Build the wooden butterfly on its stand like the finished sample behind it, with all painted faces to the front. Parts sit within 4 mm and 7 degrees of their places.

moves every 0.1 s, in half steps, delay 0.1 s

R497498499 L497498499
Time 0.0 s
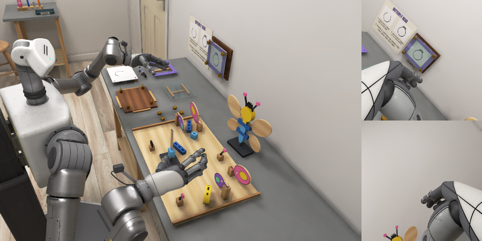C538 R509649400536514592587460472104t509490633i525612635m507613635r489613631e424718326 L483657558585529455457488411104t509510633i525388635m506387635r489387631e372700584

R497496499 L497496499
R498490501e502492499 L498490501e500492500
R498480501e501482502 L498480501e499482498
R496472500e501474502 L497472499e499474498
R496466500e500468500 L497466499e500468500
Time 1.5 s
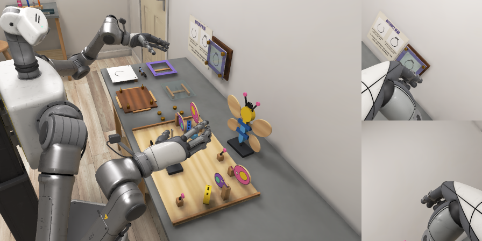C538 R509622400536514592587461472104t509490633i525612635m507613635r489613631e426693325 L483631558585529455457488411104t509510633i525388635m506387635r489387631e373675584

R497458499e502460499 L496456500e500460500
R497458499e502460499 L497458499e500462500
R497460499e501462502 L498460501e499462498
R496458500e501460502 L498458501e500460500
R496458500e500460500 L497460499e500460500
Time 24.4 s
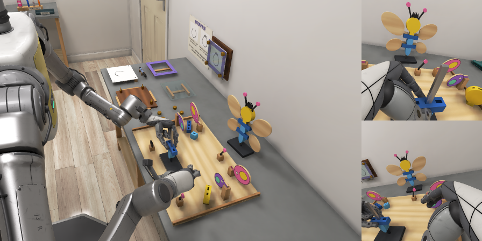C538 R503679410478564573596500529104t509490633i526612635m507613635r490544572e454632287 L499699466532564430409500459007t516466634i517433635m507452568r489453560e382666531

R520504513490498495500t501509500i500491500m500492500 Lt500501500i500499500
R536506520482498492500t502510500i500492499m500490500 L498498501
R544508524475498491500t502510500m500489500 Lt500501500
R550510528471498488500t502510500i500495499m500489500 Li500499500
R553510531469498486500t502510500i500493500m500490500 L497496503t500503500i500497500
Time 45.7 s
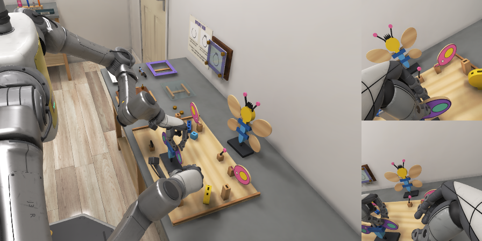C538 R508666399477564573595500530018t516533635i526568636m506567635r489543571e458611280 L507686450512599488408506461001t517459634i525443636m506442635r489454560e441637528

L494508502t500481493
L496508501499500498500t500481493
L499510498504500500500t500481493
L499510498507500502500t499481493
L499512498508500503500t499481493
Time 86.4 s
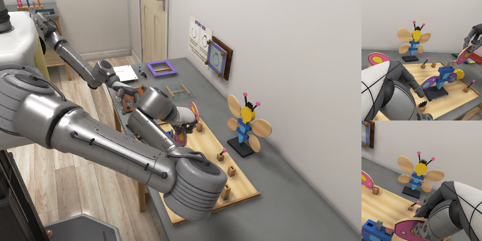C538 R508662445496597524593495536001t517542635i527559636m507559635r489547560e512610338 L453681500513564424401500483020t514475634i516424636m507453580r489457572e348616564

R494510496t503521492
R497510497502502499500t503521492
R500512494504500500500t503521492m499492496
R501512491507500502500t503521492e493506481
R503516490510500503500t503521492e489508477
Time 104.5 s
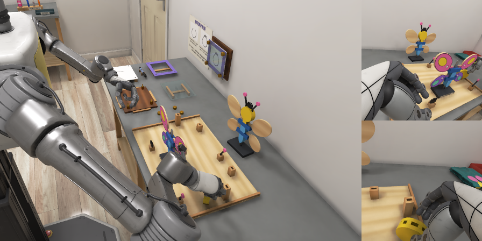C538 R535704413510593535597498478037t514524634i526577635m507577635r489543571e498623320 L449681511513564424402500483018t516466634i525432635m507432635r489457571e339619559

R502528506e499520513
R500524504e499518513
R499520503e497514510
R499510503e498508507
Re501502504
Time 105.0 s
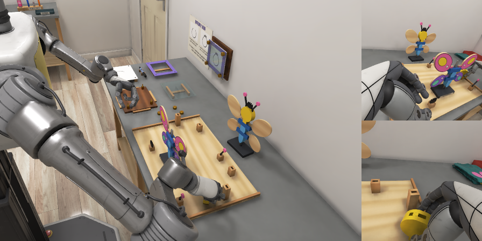C538 R535712415510593535597498478037t514524634i526577635m507577635r489543571e498628324 L449681511513564424402500483018t516466634i525432635m507432635r489457571e338619559

R499498498
hold
Rt500503500i500498500m500498500
Rt501506500i500495500m500494500
Rt502509500i500492500m500491500
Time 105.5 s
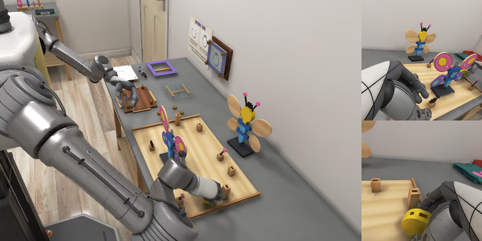C538 R535712415510593535597498478034t514526634i526576635m507576635r489543571e498628324 L449681511513564424402500483018t516466634i525432635m507432635r489457571e338619559

Ri500490500m500490500
Ri500496500m500495500
Rt500500499i500498500m500499500
Rt501508497i499499499m500498498r500500499
Rt501515496i499495498m499494497r500500497
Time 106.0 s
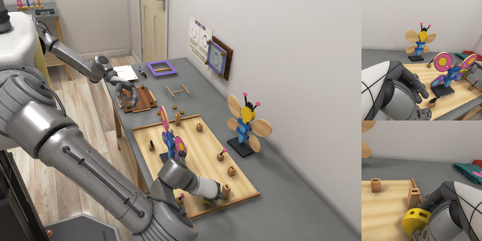C538 R535712415510593535597498478020t515531634i526568635m507568636r489543571e498628324 L449681511513564424402500483018t516466634i525432635m507432635r489457571e338619559

R499494498t502518495i499492498m499492497
R499474498t501517495i499492498r500500497
R497456499500496500500t501516495i499491497m500491496r500500497
R496452501500486500500t501516495r500500497
R497454503502474499500t501516495r500500497e510454481
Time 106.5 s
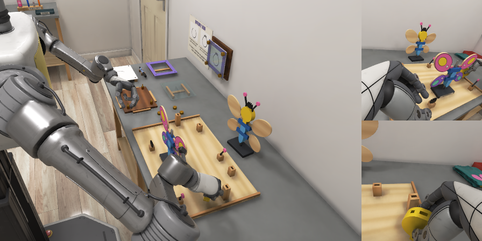C538 R535706415509593536598498480017t516534634i525567635m507567635r489543567e498626322 L449681511513564424402500483018t516466634i525432635m507432635r489457571e338619559

R496458506502466499500t501516495m499492497r500501497
R496462506500464500500t501517495i499492498r500501497
R496464506500462500500t501517495r500501497
R496464506500462500500t501516495r500501498
R496464506500462500500t501516495e507450486
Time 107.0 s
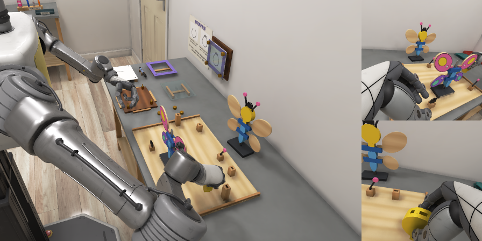C538 R534696417498593537599497513017t516534634i526568635m506567635r489545562e500613317 L449681511513564424402500483018t516466634i525432635m507432635r489457571e338619559

R496464506501462502500t501516495r500502499e510446492
R496464506501462502500t501516495e508448493
R497464508502462499500t500516495e507454495
R497464508502462499500t500516495
R496464506500462500500t500516495
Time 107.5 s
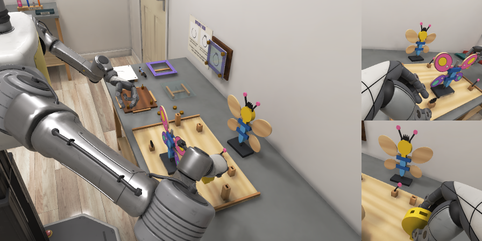C538 R532686420485593534588497547017t516534634i526567635m506567635r489547560e502600314 L449681511513564424402500483018t516466634i525432635m507432635r489457571e338619559

R495464509501462502500t500516495
R495464509501462502500t500516495
R497464508500462500500t500516495
R497464508500462500500t500516495
R495464509498462501500t500516495
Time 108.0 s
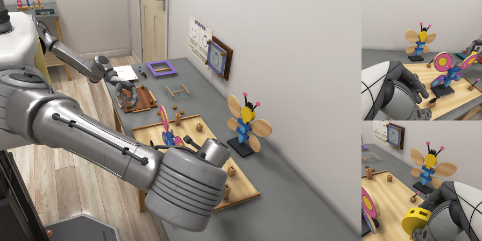C538 R531677422474593526565497576017t516534634i526567635m506567635r489547560e506585318 L449681511513564424402500483018t516466634i525432635m507432635r489457571e338619559

R493464509498462501500t500516495
R495464509500462500500t500516495
R495464509500462500500t500516495m500492497
R495464509498462501500t500516495e515460548
R493464509498462501500t500516495e514470546
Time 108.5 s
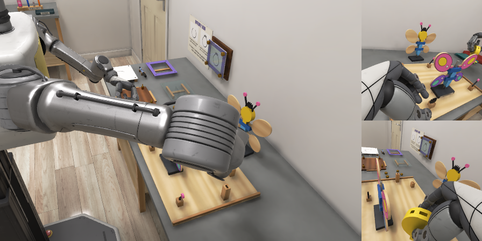C538 R529667424466593515534497594017t516534634i526567635m507567635r489547560e510569329 L449681511513564424402500483018t516466634i525432635m507432635r489457571e338619559

R493466509501462502500t500516495e512472547
R495470509501468502500t500516495e511484539
R495482504498482501500t500516495
R497494499t500516495
Rt499516495
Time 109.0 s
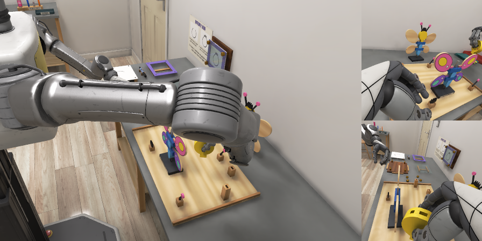C538 R528660426463593505508498600017t516534634i526567635m507567635r489547560e513563338 L449681511513564424402500483018t516466634i525432635m507432635r489457571e338619559

Rt499516495
R498494501500496500500t499516495
R496482506502480499500t499516495e506508515
R493472509502466499500t499516495e509510522
R490470513500462500500t499516495e512512530
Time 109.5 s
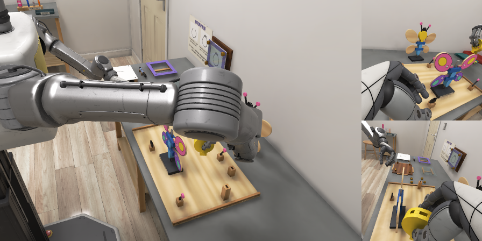C538 R528658427463593502498497600017t516534634i526567635m507567635r489547560e513563340 L449681511513564424402500483018t516466634i525432635m507432635r489457571e338619559

R489474515498462501500t499516495
R486482518498462501500t499516495
R483486522501464502500t499516495
R478490526501464502500t499516495i498491497
R477494528500462500500t499516495
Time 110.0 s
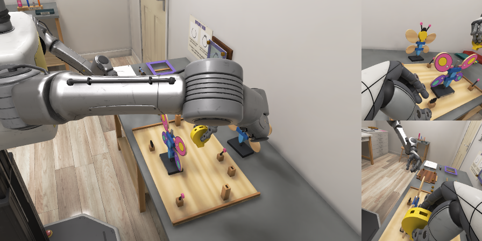C538 R524653431464593489463497593017t516534634i526567635m507567635r489547560e516564350 L449681511513564424402500483018t516466634i525432635m507432635r489457571e338619559

R477498528500462500500t499516495
R477498528500462500500t499516495
R477498528500462500500t499516495
R477498528500462500500t499516495
R476498527500462500500t499516495
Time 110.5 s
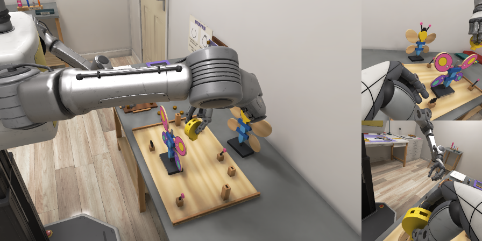C538 R519653440471593477432497573017t516534634i525567635m507567635r489547560e518566367 L449681511513564424402500483018t516466634i525432635m507432635r489457571e338619559

R477498528500464500500t499516495
R475498529500464500500t499516495
R474498527500462500500t499516495
R476498527500462500500t499516495
R476498527500462500500t498516495
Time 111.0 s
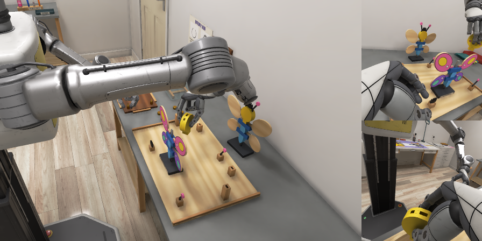C538 R513653448481593468410497544017t516534634i525567635m507567635r489547560e517568385 L449681511513564424402500483018t516466634i525432635m507432635r489457571e338619559

R476500527499462498500t498516495
R475502525500462500500t498516495
R475502525500462500500t498516495e477506567
R475504525500464500500t498516495
R475506525500462500500t498516495
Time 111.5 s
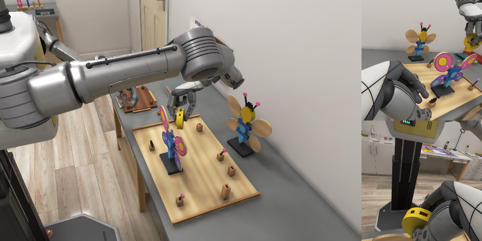C538 R507653455494593463400497509017t516534634i525567635m507567635r489547560e513570402 L449681511513564424402500483018t516466634i525432635m507432635r489457571e338619559

R477508524500462500500t498516495
R477510524499462498500t498516495
R476512522501464497500t498516495
R478512520502468499500t498516495
R482514516500472500500t498516495
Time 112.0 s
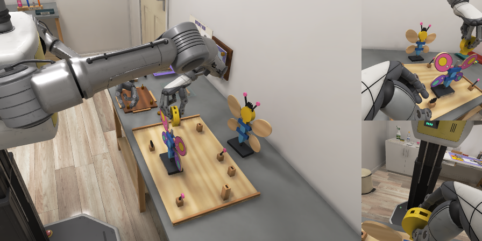C538 R501657463507593463403497474017t516534634i525567635m507567635r489547560e506572417 L449681511513564424402500483018t516466634i525432635m507432635r489457571e338618559

R488522509500482500500t498516495
R494524502500492500500t498516495
R499514498t497516495
Rt497516495
Rt497516495
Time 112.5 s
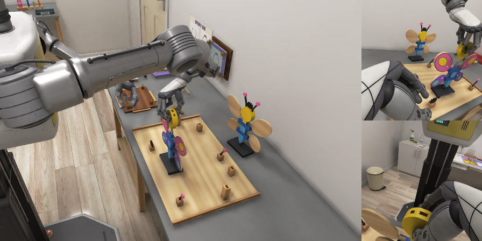C538 R500662465511593464407497463017t516534634i525567635m507567635r489547560e502576424 L449681511513564424402500483018t516466634i525432635m507432635r489457571e339618559

Rt497516495
Rt497516495
R498500494499498503500t497516495
R500504494498496505500t497516495
R500508494t497516495
R499510496t497516495
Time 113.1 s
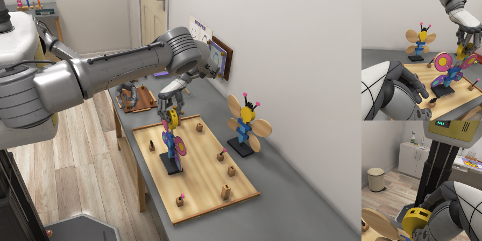C538 R500662465510593464408494462017t516534634i525567635m507567635r489547560e502578424 L449681511513564424402500483018t516466634i525432635m507432635r489457571e338618559

R499510496t497516495i499492497
R499512496t497516495
R499514496t497516495
R499520496t497516495
R497526497t496516495
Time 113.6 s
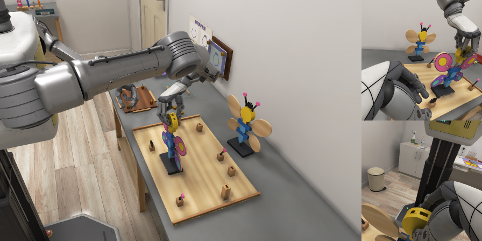C538 R500666464510593463408494462017t516534634i525567635m507567635r489547560e502581424 L449681511513564424402500483018t516466634i525432635m507432635r489457571e338618559

R497530497t496516495
R499524496t496516495
R499518496t496516495
Rt496516495
Rt496516495
